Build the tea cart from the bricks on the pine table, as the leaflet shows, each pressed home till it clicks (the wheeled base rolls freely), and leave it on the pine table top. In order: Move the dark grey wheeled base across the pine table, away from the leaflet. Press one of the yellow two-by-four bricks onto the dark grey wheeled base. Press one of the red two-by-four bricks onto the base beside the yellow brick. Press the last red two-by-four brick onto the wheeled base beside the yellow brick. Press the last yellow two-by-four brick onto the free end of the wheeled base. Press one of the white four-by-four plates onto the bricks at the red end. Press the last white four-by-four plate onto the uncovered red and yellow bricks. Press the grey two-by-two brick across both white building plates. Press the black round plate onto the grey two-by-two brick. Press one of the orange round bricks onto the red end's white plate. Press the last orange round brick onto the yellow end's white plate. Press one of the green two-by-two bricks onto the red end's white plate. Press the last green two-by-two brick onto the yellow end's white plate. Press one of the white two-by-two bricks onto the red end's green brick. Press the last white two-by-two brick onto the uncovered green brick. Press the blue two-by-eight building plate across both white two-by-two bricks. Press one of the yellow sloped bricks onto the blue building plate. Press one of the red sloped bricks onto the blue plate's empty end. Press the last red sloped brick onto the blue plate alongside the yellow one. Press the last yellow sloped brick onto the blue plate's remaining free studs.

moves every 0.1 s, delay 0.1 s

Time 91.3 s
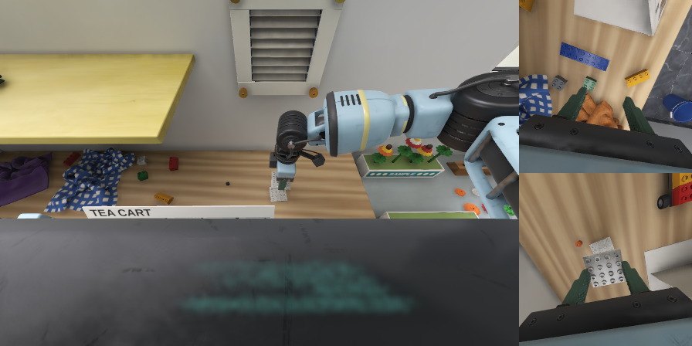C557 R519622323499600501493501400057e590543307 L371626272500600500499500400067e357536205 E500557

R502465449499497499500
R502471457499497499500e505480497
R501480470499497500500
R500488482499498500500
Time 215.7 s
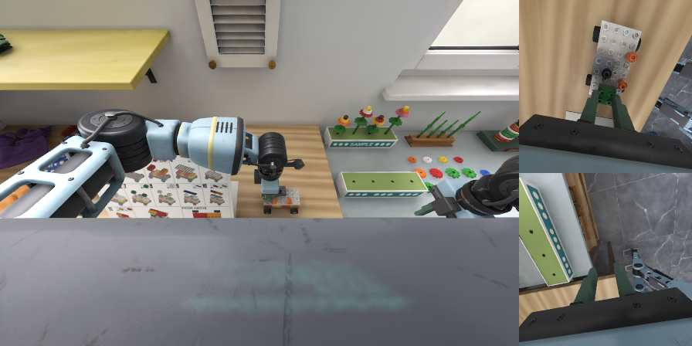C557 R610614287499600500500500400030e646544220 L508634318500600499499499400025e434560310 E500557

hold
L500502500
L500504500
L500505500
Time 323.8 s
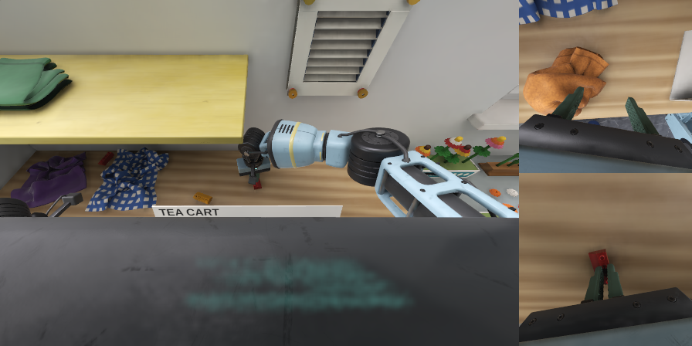C557 R496650341500600501402500479009e560569307 L391627273500600500595500469076e356522225 E500557

R503497499
R506490498
R518481497500497500500
R535476492499491500500e540480504
R549476489499485500500
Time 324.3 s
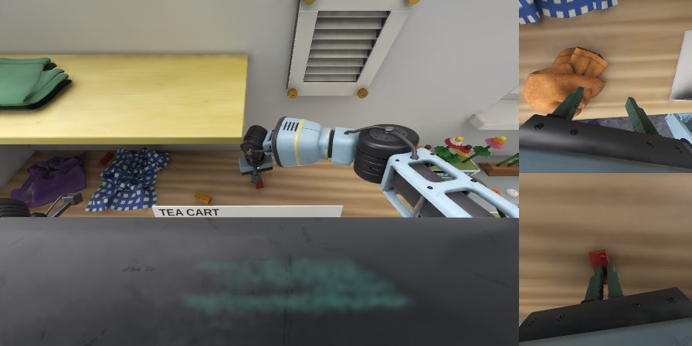C557 R499646340500600501403500477009e565567308 L391627273500600500595500469076e356522225 E500557

R555478487499481500500
R558480486500479500500
R558480486500478500500
R557481485499478499500
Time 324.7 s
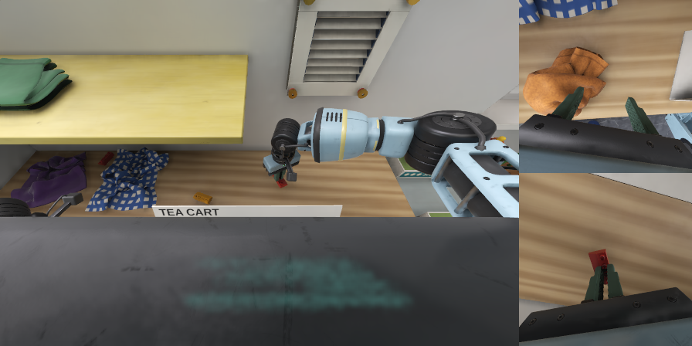C557 R521636335500600501412500453009e589558306 L391627273500600500595500469076e356523225 E500557

R556480483499478499500
R555480478499478500500e551480471
R552480473500478500500e549480466
R549480468500478500500
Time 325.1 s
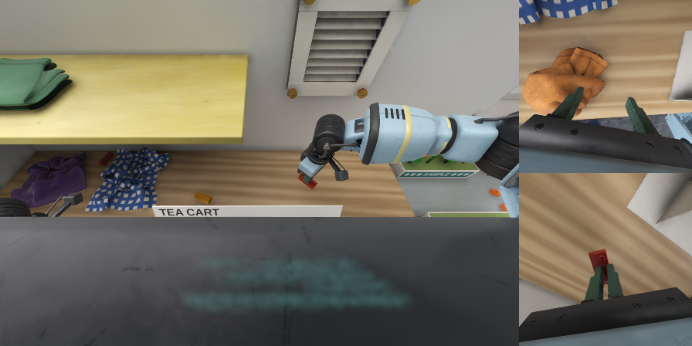C557 R545627327500600501432500427009e612550295 L391627273500600500595500469076e356522225 E500557

R547480465499478500500
R546481463499478499500
R545481462499478499500
R544480462499478500500
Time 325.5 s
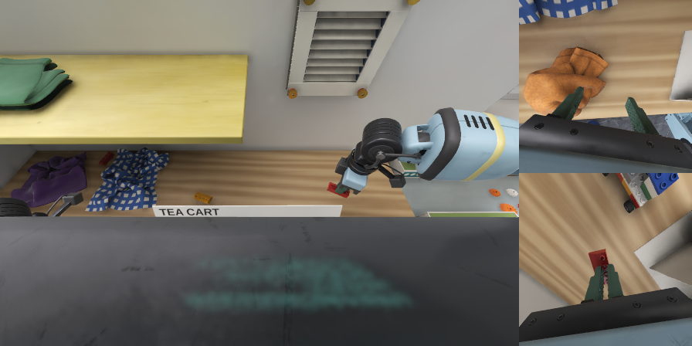C557 R566619313499600501459501409009e631544276 L391627273500600500595500469076e356523225 E500557

R542481464500479500500
R536484470500481500500
R526489478499483500500
R515494489499488499500
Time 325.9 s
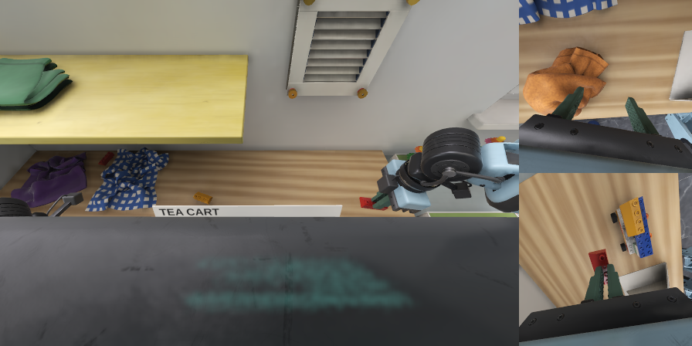C557 R583611298499600501489501401009e644542250 L391627273500600500595500469076e356523225 E500557

R505498496
R501500500
hold
hold
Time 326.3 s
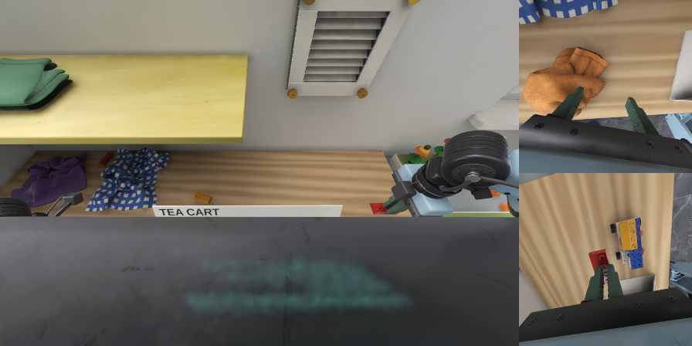C557 R587610294500600500499500400009e645542245 L391627273500600500595500469076e356523225 E500557

B496502500
B484506500
B470512500
R498498495501500500500 B462515500
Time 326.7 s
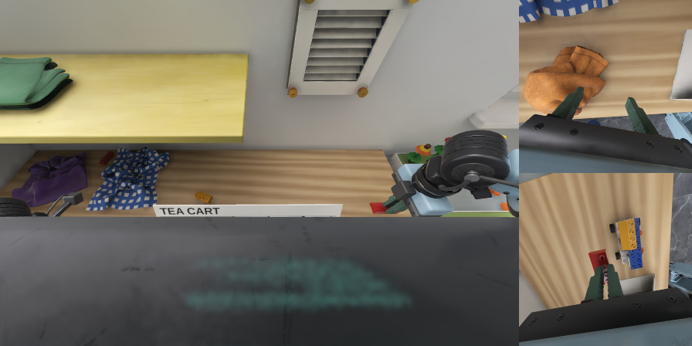C557 R587610294500600499499499400009e644542243 L391627272500600499595500469076e355523223 E500557

B463515500
B474511500
hold
hold
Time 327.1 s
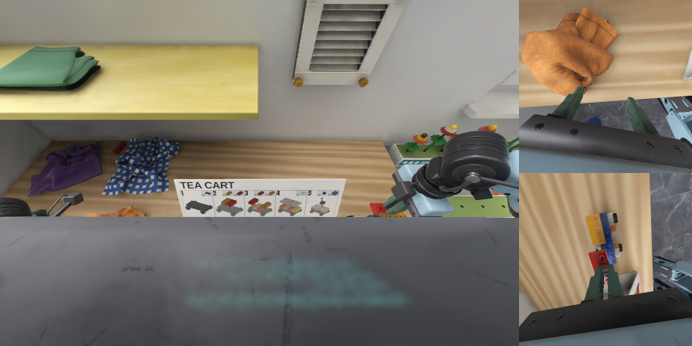C557 R587609295500600501499501400009e646542246 L392627274500600500595500469076e356523227 E500557

hold
hold
hold
hold
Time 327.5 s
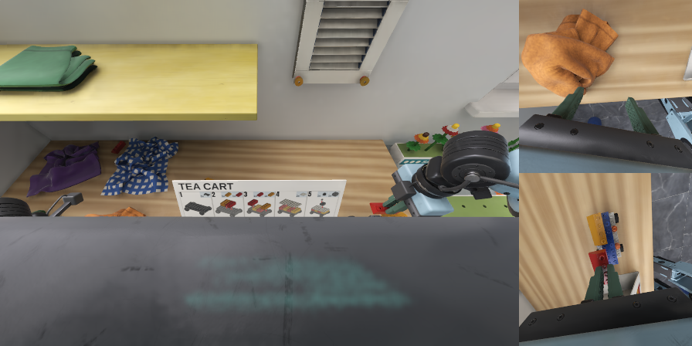C557 R587610294500600500499500400009e645542244 L391627273500600500595500469076e355523225 E500557

hold
hold
hold
hold
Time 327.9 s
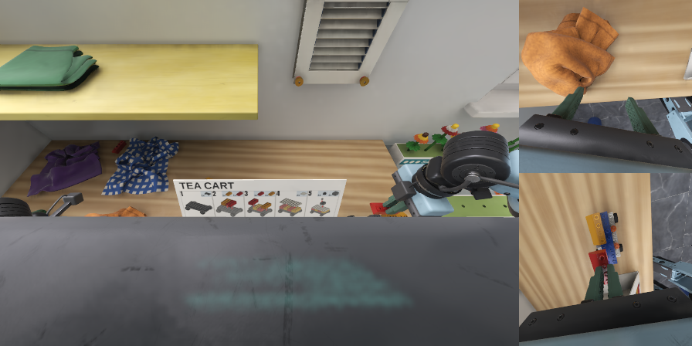C557 R587610294500600500499500400009e645542244 L391627273500600500595500469076e356523225 E500557

R500507500
R500515500
R500518500
R500516500
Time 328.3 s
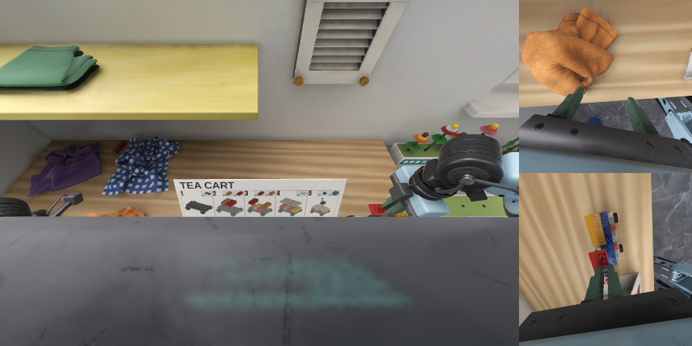C557 R587613294500600500499500400009e645543245 L391627273500600500595500469076e356523225 E500557

R500509500
hold
hold
R500500500
hold
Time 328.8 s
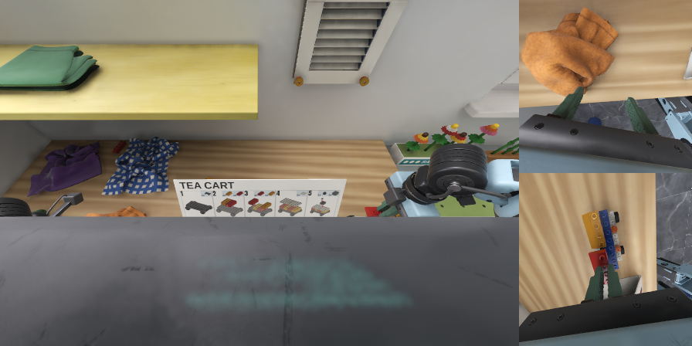C557 R587617294500600500499500400009e645544246 L391627273500600500595500469076e356523225 E500557

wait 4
R499503499
R499507498
R499511498
R500514499
R501511500
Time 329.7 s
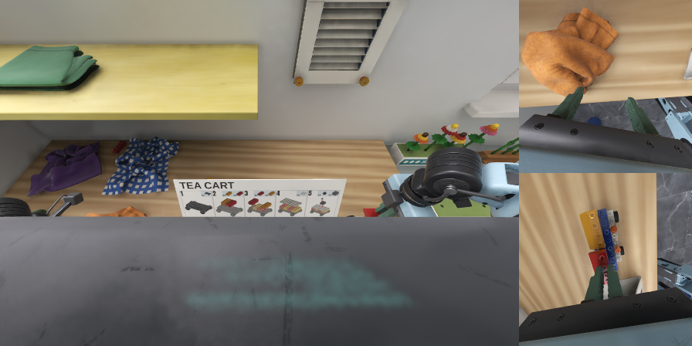C557 R587620294500600500499500400009e645544247 L391627273500600500595500469076e356523225 E500557

R501507500
R501505500
R500505500
R500505500
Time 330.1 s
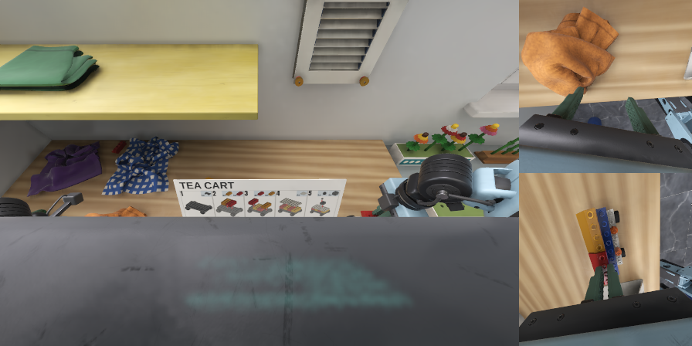C557 R587624294500600500499500400009e644545247 L391627273500600500595500469076e356523225 E500557

R500508500
hold
hold
R501503499
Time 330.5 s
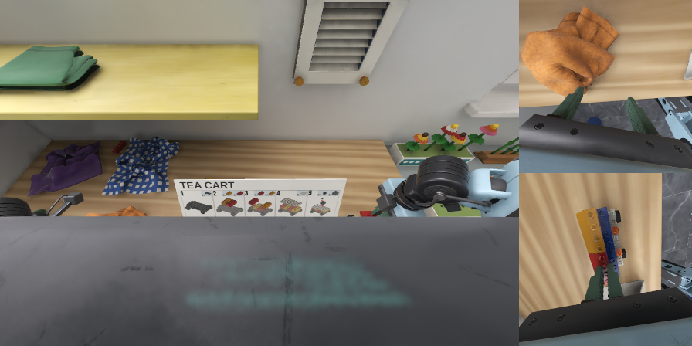C557 R587625294500600501499501400009e644545248 L391627273500600500595500469076e356523225 E500557

R501501499
hold
hold
hold
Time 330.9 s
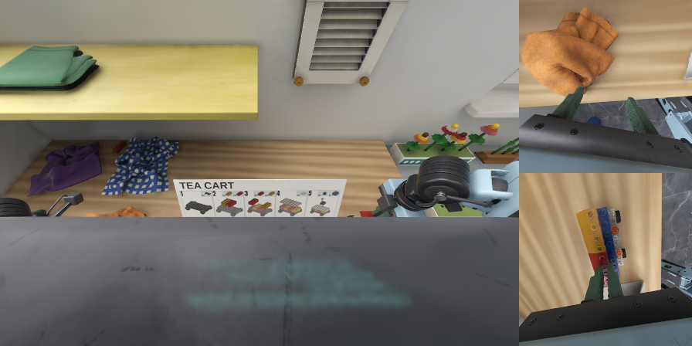C557 R587624294500600501499501400009e644545247 L391627273500600500595500469076e356523225 E500557

R500500499499499500522 L500500500500500500467
hold
R500501500500500500500
hold
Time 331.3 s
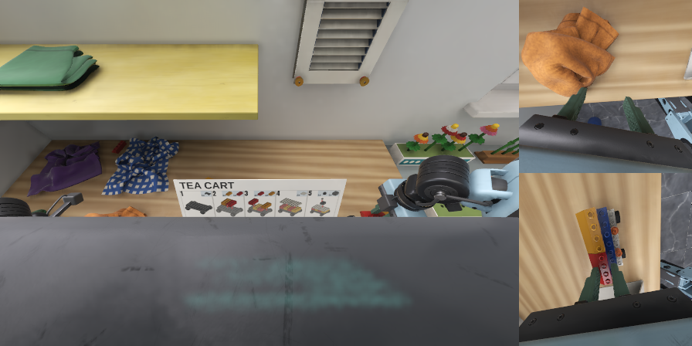C557 R587624294500600500500500400021e644545247 L391627273500600500595500469066e356523225 E500557

hold
hold
R500498501 L500500502
R500493503 L498501510504500499500
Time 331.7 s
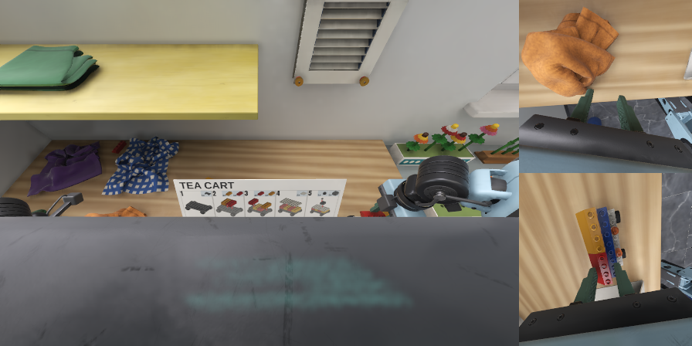C557 R587625294500600500500500400031e644545248 L391627273500600500595500469043e356523225 E500557

R502488509 L496501522508499498500
R505489526 L492502539511499497500
R507494543 L490504556513499496500
R508500552e489497533 L488505565513499495500
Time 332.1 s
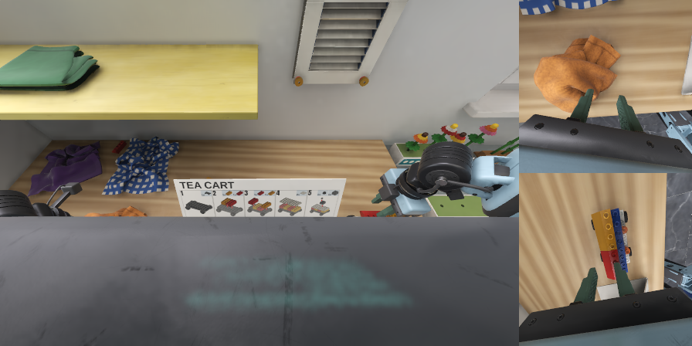C557 R589621302500600500500500400031e644545250 L389628286504599512595500470043e355525226 E500557

R509504555e487498535 L487504568514498496500
R510508554e485500535 L486503568515498496500
R509513547e484503533 L487503567515499496500
R506513534 L487502568515499496500
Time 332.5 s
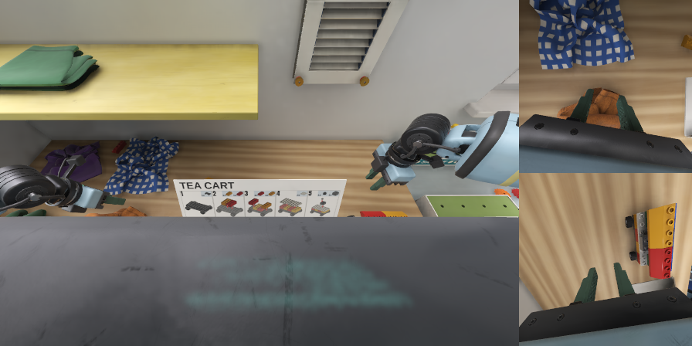C557 R593623324500600500499500400031e639544264 L384630314510594532596499472043e354538232 E500557

R503513519 L487503568514498497500
R502509508 L486502567514498497500
L486502567515499497500
L486505565515499497500
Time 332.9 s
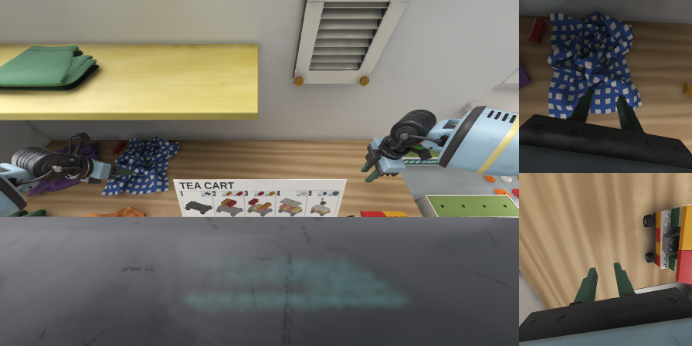C557 R594627332499600500499500400031e635546271 L378631343514585551597499474043e356555242 E500557

L488509560515498497500
L491511544513498497500
L495512525510499498500
R500500499 L497508510506499500500
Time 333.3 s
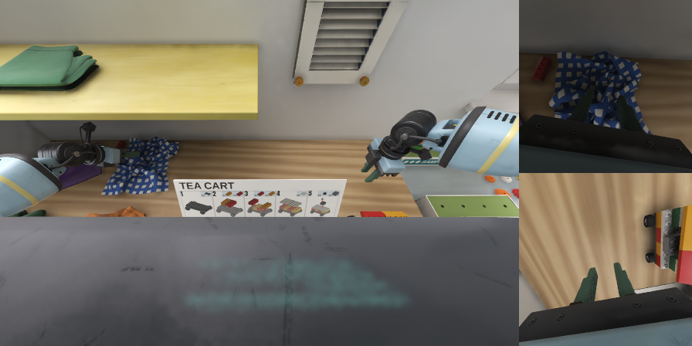C557 R594627331500600500500500400031e635546271 L374634365517573566597499476043e363569254 E500557

L499504502
L500501500501500500500
hold
L500500500
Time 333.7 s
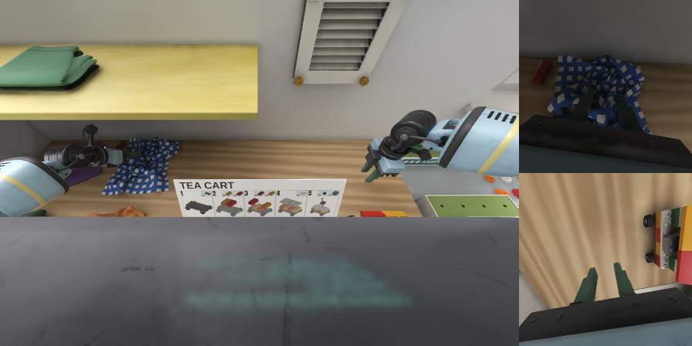C557 R594627331500600500500500400031e635546271 L373636366517571569597500477043e364572255 E500557

hold
B502503500
B505509500
B508516500
B511522500
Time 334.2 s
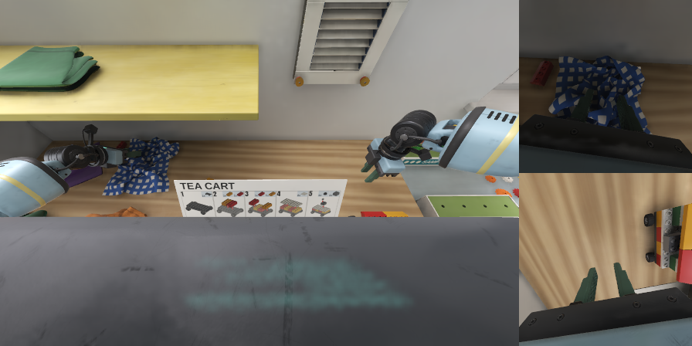C557 R593627332499600500500500400031e634546272 L373635367516570569597500477043e363572256 E500557

B513527500
B515531500
B516534500
B517535500
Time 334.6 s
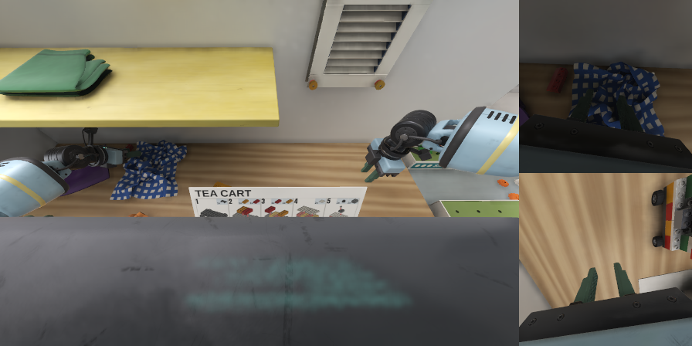C557 R594627331499600500500500400031e634546271 L373636366516571569597500477043e364572255 E500557

B517535500
B517533500
B516531500
B514528500
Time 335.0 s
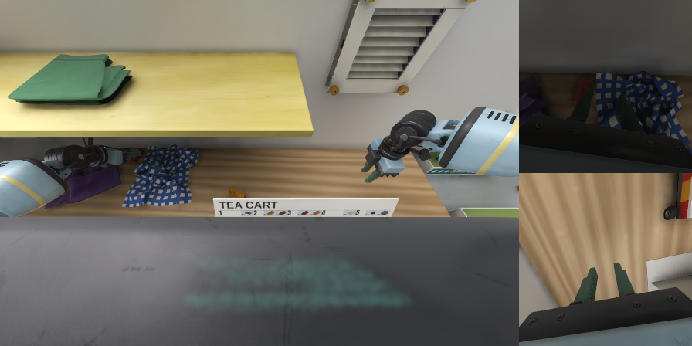C557 R594627331500600500499500400031e635546271 L374636366517571569597500476043e364572255 E500557

B511523500
B508517500
B505510500
R502500499500500500500
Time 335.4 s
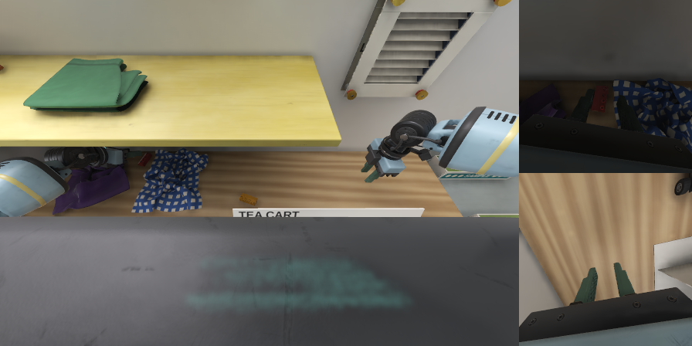C557 R594627331500600500499500400031e635546271 L374636366517571569597500476043e365572255 E500557

hold
hold
R500500500
hold
